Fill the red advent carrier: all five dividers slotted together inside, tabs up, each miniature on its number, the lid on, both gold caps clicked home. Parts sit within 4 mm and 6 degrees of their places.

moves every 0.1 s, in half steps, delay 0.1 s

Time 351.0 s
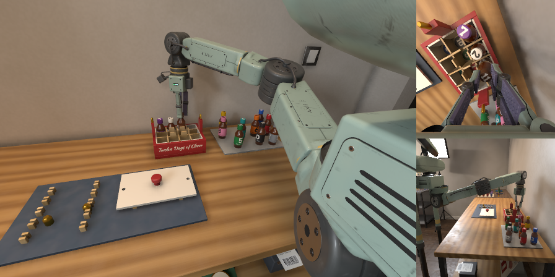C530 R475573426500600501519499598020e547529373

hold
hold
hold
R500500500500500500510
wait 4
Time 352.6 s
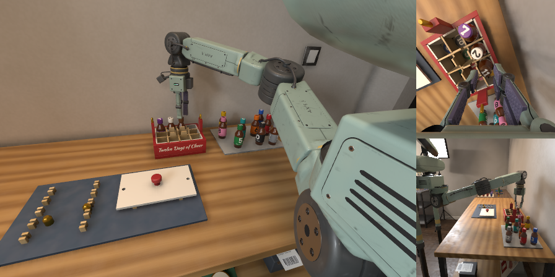C530 R476570426500600501514499599030e547527373

R530490513498462499500
R535496516500462500500
R538498516500462500500
R539498517500462500500
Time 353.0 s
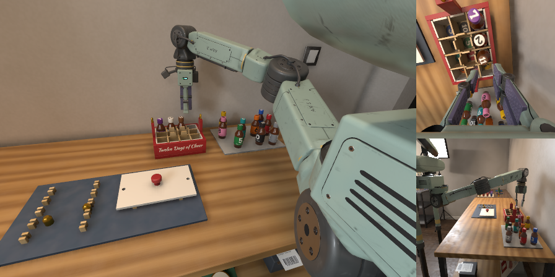C530 R481567429499600500488500599030e549527373

R539498517500462500500
R539498517500464500500
R539498517501464498500
R539498517501462498500
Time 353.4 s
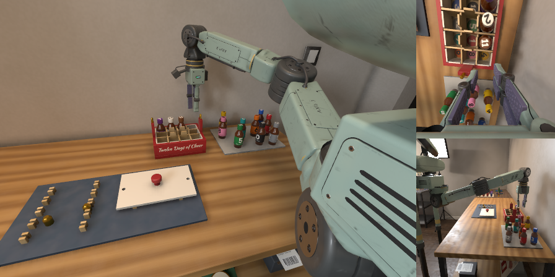C530 R490566432499600500461500592030e554527373

R539498517500462500500
R541498518500464500500
R538496516500464500500
R539496517500462500500
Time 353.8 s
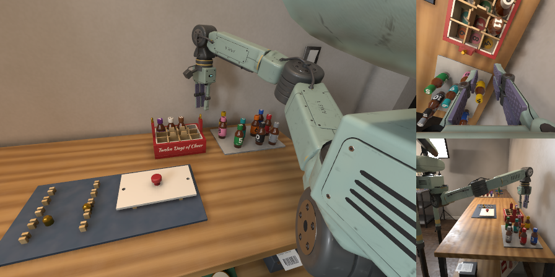C530 R498566436499600500438499578030e559528372

R539498517500462500500
R539498517500464500500
R538498516500464500500
R538498516501462498500
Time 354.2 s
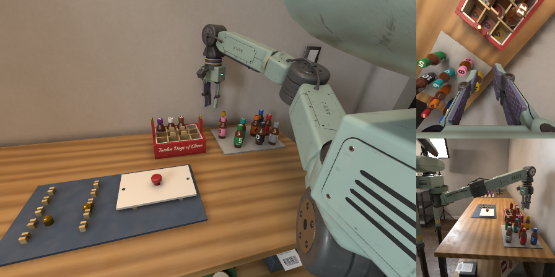C530 R505565439499600500420499560030e562528372

R539498517501462498500
R533498515500464500500
R527500511500464500500
R522508510500462500500
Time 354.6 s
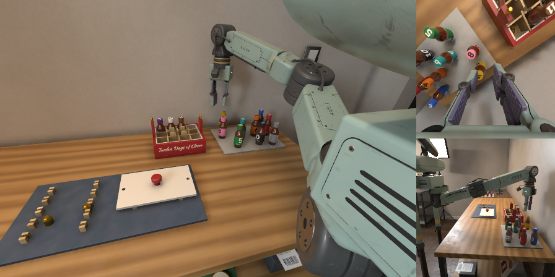C530 R514565443499600500406499533030e564529372

R524520511500462500500
R520528509500466500500
R511526505500472500500
R506518502501480498500
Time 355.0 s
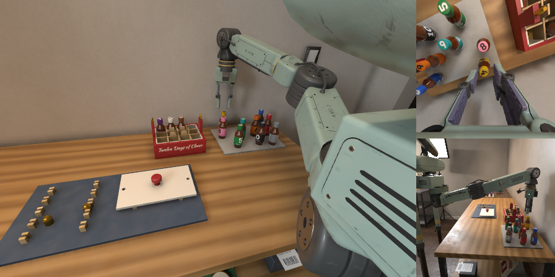C530 R519568445499600500400499508030e567531372

R502508501
R500504500
hold
hold
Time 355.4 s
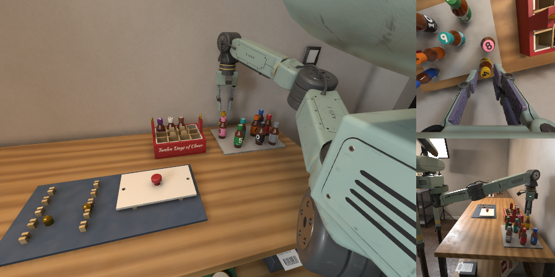C530 R520571445500600500400500499030e568532372

R500512500
R501526498
R501534498
R501530498497500501500
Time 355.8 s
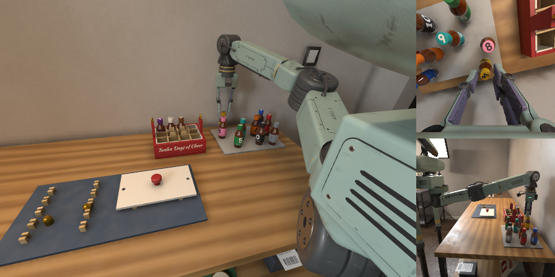C530 R520573445500600500400500499030e569533372

R500518500
R500506500500500500500
hold
hold
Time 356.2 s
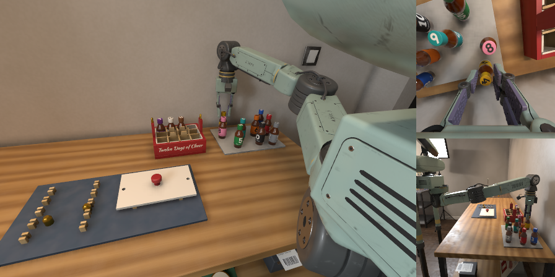C530 R520578445500600499400500499030e570536372

hold
hold
R500500500500500500484
hold
hold
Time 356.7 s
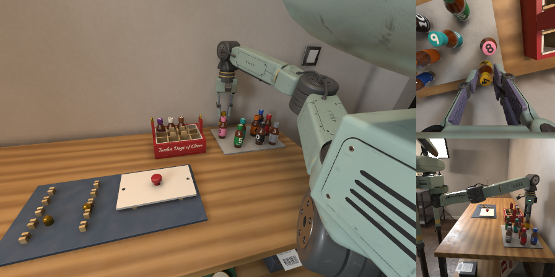C530 R520578445500600500400500499029e570535372

hold
hold
hold
R495484497500498500500
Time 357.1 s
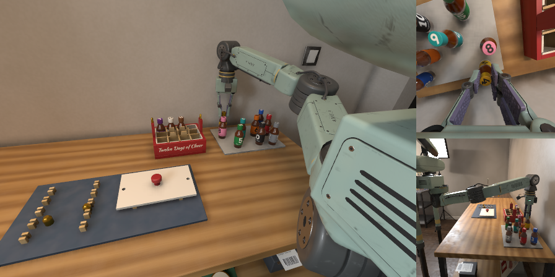C530 R520578445500600500400500499021e570535372

R484458492500496500490
R464438483500494500500
R443438471500492500500
R427446462500490500500
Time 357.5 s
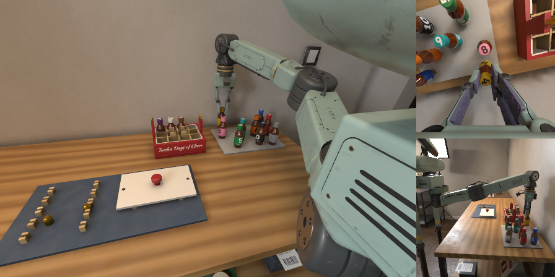C530 R516570443500600500400500496021e567532372

R420452458500488500500
R418468457500488500500
R415492457500490500500
R419508459500492500500
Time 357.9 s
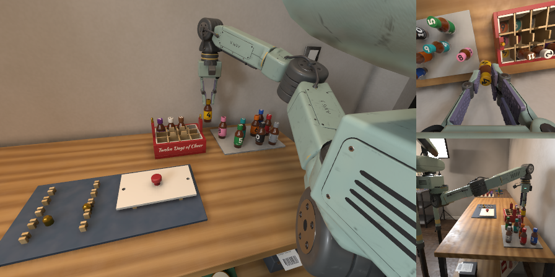C530 R500561435500600500401500488020e559527372

R436512466500494500500
R460508477499496502500
R482504490
hold
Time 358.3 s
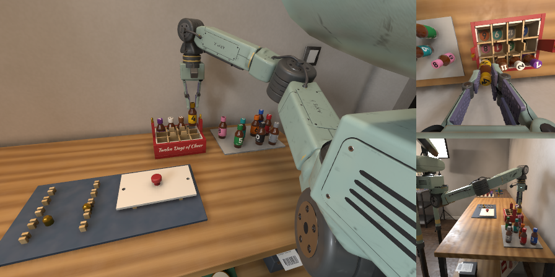C530 R486562427500600500401500483020e553527373

hold
hold
R502508501
R501516503
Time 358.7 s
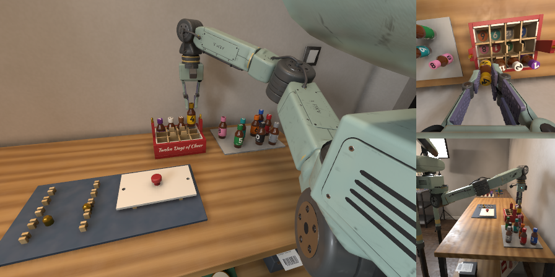C530 R486563427500600499401500483020e553527373

R501524503
R500530500
R500536500
R500538500
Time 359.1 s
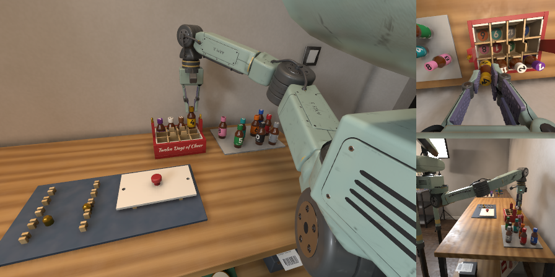C530 R486567428500600500401500483020e554530373

R500540500
R500536500
R500522500
R500506500
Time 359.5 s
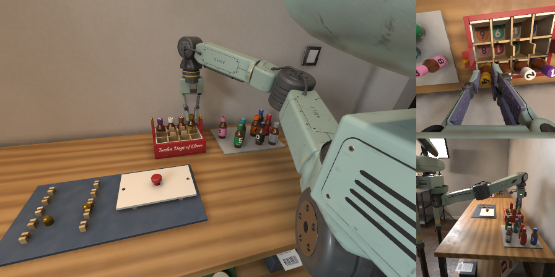C530 R486576428500600499401500483020e556534374

hold
hold
R500500500500500500510
hold
hold
